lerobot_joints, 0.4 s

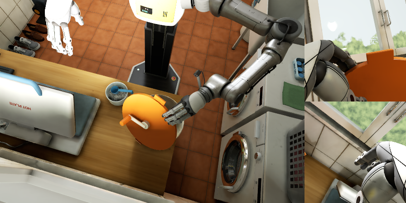R joints 110 63 -60 109 90 -98 71, 598 -148 631, 0 0 -100, 100 0 0, 104, tips 9 -10 133, 25 112 135, 7 113 135, -11 113 131. L joints 72 82 -76 101 -107 -12 -133, 693 206 417, 48 -68 -55, -68 11 -72, 46, tips 13 -19 134, 25 -81 136, 7 -82 135, -11 -82 131. Torso joints 861. Camera 947 189 1117, -38 -8 -92, -27 96 3
{"right_j1.pos": 110.1, "right_j2.pos": 63.3, "right_j3.pos": -59.9, "right_j4.pos": 109.4, "right_j5.pos": 90.3, "right_j6.pos": -98.0, "right_j7.pos": 71.1, "right_grip.pos": 100, "right_thumb_x.pos": 8.8, "right_thumb_y.pos": -9.9, "right_thumb_z.pos": 133.1, "right_index_x.pos": 24.9, "right_index_y.pos": 112.2, "right_index_z.pos": 134.9, "right_middle_x.pos": 6.5, "right_middle_y.pos": 112.7, "right_middle_z.pos": 135.4, "right_ring_x.pos": -11.4, "right_ring_y.pos": 113.1, "right_ring_z.pos": 131.4, "left_j1.pos": 71.6, "left_j2.pos": 82.0, "left_j3.pos": -75.9, "left_j4.pos": 100.6, "left_j5.pos": -106.8, "left_j6.pos": -11.5, "left_j7.pos": -133.4, "left_grip.pos": 44, "left_thumb_x.pos": 13.4, "left_thumb_y.pos": -19.3, "left_thumb_z.pos": 134.4, "left_index_x.pos": 24.7, "left_index_y.pos": -80.9, "left_index_z.pos": 135.5, "left_middle_x.pos": 6.5, "left_middle_y.pos": -81.8, "left_middle_z.pos": 135.3, "left_ring_x.pos": -11.2, "left_ring_y.pos": -82.4, "left_ring_z.pos": 131.0, "t1.pos": 861.3}

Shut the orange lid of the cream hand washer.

{"right_j1.pos": 108.6, "right_j2.pos": 59.4, "right_j3.pos": -61.4, "right_j4.pos": 113.4, "right_j5.pos": 86.4, "right_j6.pos": -96.1, "right_j7.pos": 77.3, "right_grip.pos": 83, "right_thumb_x.pos": 11.0, "right_thumb_y.pos": 1.8, "right_thumb_z.pos": 133.4, "right_index_x.pos": 24.8, "right_index_y.pos": 100.1, "right_index_z.pos": 135.3, "right_middle_x.pos": 6.5, "right_middle_y.pos": 100.7, "right_middle_z.pos": 135.3, "right_ring_x.pos": -11.4, "right_ring_y.pos": 100.9, "right_ring_z.pos": 131.3, "left_j1.pos": 62.1, "left_j2.pos": 87.0, "left_j3.pos": -79.0, "left_j4.pos": 104.2, "left_j5.pos": -114.7, "left_j6.pos": -30.8, "left_j7.pos": -136.7, "left_grip.pos": 54, "left_thumb_x.pos": 12.4, "left_thumb_y.pos": -15.3, "left_thumb_z.pos": 134.4, "left_index_x.pos": 24.7, "left_index_y.pos": -87.1, "left_index_z.pos": 135.5, "left_middle_x.pos": 6.5, "left_middle_y.pos": -86.8, "left_middle_z.pos": 135.3, "left_ring_x.pos": -11.8, "left_ring_y.pos": -88.9, "left_ring_z.pos": 131.1, "t1.pos": 860.7}
